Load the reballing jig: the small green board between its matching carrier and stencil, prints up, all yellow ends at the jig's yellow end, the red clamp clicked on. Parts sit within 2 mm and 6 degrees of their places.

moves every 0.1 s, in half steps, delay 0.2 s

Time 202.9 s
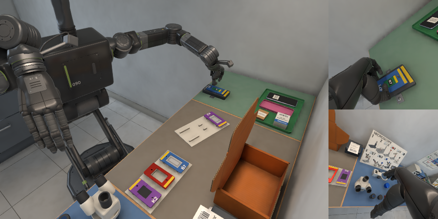C538 R438583342500600500551500414096t515488623i521606624m504606625r487607622l472604602e353565349 L572647500502600497439499420016t517475606i517431608m506456574r490460566l478460559e512593547

Lt500529515i504470512m499456546
Lt498529506i505478504m501443535
Lt498517500i505490500m502456514
Lt498508499i504495499m502477501
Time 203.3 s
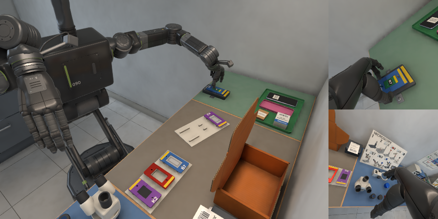C538 R438583342500600500551500414096t515488623i521606624m504606625r487607622l472604602e353565349 L572648500502600497439499420081t517504625i520399625m505417624r490460566l478460559e512593547

Lt499503499
hold
L497496501t500497501i500504501m500502500
L497486501t500491502i500511501m500508500
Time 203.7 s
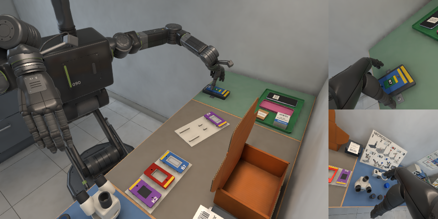C538 R438583342500600500551500414096t515488623i521606624m504606625r487607622l472604602e353565349 L572648500502600497439499420096t515512623i524395624m507394625r490460566l478460559e512593547

L496472499t500487501i500515501m500512500
L490458486501510498500t500489500i500512500m500512500
L480452467501524498500t500491499i500505500m500512500
L466460442503544499500t500496500i500505500m500505500
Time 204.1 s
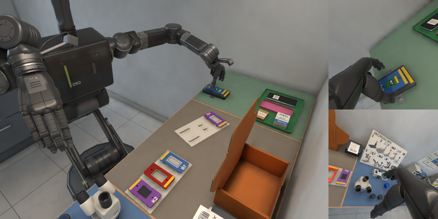C538 R438583342500600500551500414096t515488623i521606624m504606625r487607622l472604602e353565349 L572643499502600497438500422076t515499625i524410625m507406625r490460566l478460559e511592547

L455476421503560499500t500495500m500505500
L449490408503568499500t500495500i500502500m500501500
L448496405503570499500t500499500m500501500
L446498405502572501500t500499500m500501500
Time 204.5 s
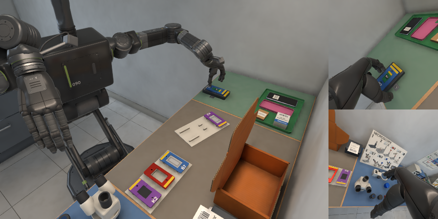C538 R438583342500600500551500414096t515488623i521606624m504606625r487607622l472604602e353565349 L564638485503600498414502450063t515492624i524415625m506413625r490460566l478460559e512592547

L445498402500572500500
L446496405500572500500
L447498403500572500500e514518475
L447498403500572500500e516520470
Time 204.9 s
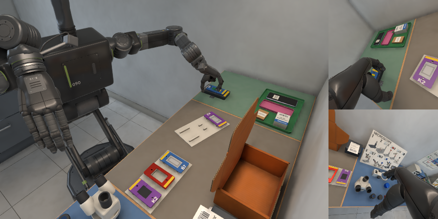C538 R438583342500600500551500414096t515488623i521606624m504606625r487607622l472604602e353565349 L554638466502600499400502496062t515491624i524414625m506414625r490460566l478460559e514596544

L445498402501572498500e518522464
L446498405501572498500
L446496405500572500500
L446498405502572501500
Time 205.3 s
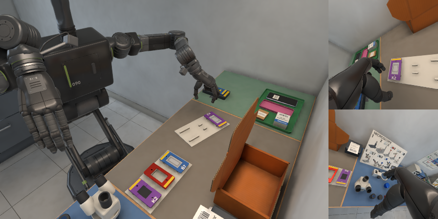C538 R438583342500600500551500414096t515488623i521606624m504606625r487607622l472604602e353565349 L544638446502600499411502545062t515491624i524414625m506414625r490460566l478460559e517600537

L448498405500570500500
L448498405500570500500
L446498405500572500500
L446498405500572500500
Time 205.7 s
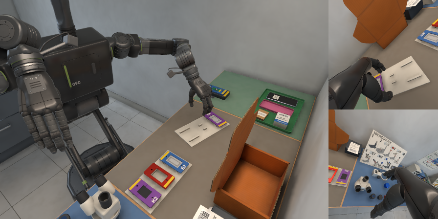C538 R438583342500600500551500414096t515488623i521606624m504606625r487607622l472604602e353565349 L534638427501600500442501582062t515491624i524414625m506414625r490460566l478460559e521607525

L446498405500572500500e514520411
L446498405500572500500
L448496405500572500500
L446498405500572500500
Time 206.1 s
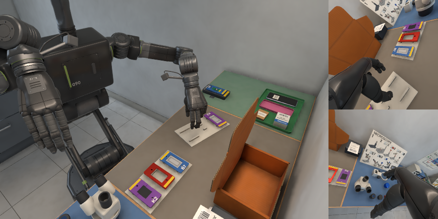C538 R438583342500600500551500414096t515488623i521606624m504606625r487607622l472604602e353565349 L524638408501600500489500599062t515491624i524414625m506414625r490460566l478460559e524612507

L446498405500572500500
L448502405500572500500
L449508408500570500500
L457528426498556499500
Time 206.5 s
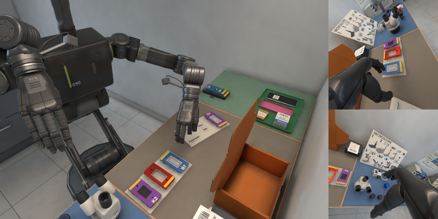C538 R438583342500600500551500414096t515488623i521606624m504606625r487607622l472604602e353565349 L513639389500600501537499593062t515491624i524414625m506414625r490460566l478460559e522614483

L470550448498540499500
L486554475498520499500
L494542493
L499524502
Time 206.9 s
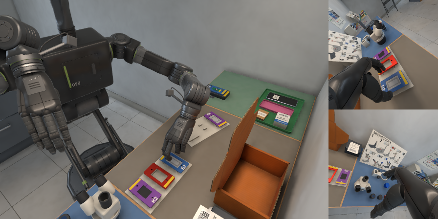C538 R437583342500600500551500414096t515488623i521606624m504606625r487607622l472604602e353565349 L507647377500600500563500577062t515491624i524414625m506414625r490460566l478460559e517616468

hold
hold
hold
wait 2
L500498504
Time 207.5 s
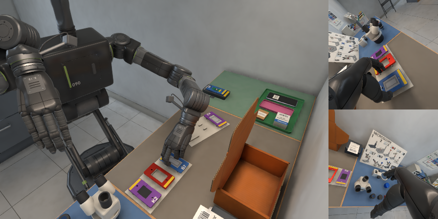C538 R437583342500600500551500414096t515488623i521606624m504606625r487607622l472604602e353565349 L507650377500600500563500577062t515491624i524414625m506414625r490460566l478460559e517618468

hold
L501498503
hold
hold
hold
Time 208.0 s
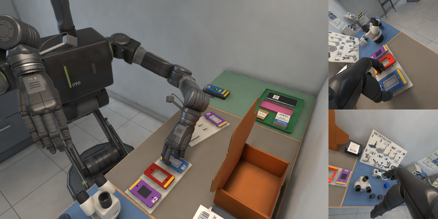C538 R437583342500600500551500414096t515488623i521606624m504606625r487607622l472604602e353565349 L507650377500600500563500577062t515491624i524414625m506414625r490460566l478460559e517618469

L499506502
L497514501500502500500
L497528501
L497536501
L499534502
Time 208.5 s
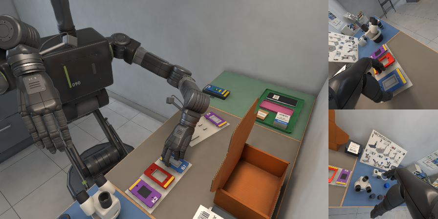C538 R437583342500600500551500414096t515488623i521606624m504606625r487607622l472604602e353565349 L507652377500600500564500577062t515491624i524414625m506414625r490460566l478460559e516619469

L499524502
L499512502
hold
hold
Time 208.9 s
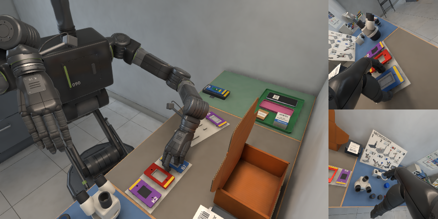C538 R437583342500600500551500414096t515488623i521606624m504606625r487607622l472604602e353565349 L507658377500600500564500577062t515491624i524414625m506415625r490460566l478460559e515622469

hold
L501500503
L502500505
hold
hold
